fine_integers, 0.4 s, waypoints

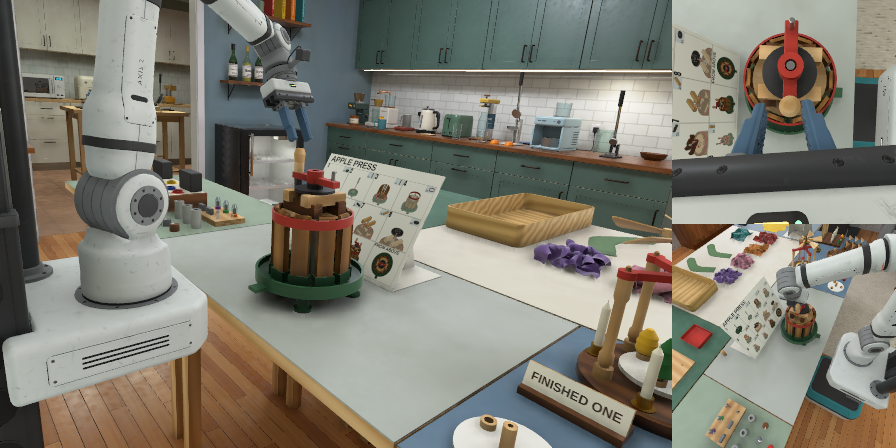R 443 43 343, 5 -50 -87, -99 -14 2, 34. Base. Camera -151 -797 428, 63 73 -26, 77 -63 7
44310,4318,34305,20665,-17900,5279,3435,0,0,0

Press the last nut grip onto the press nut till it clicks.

52963,16001,30703,23585,-14716,5035,4193,-6,0,1
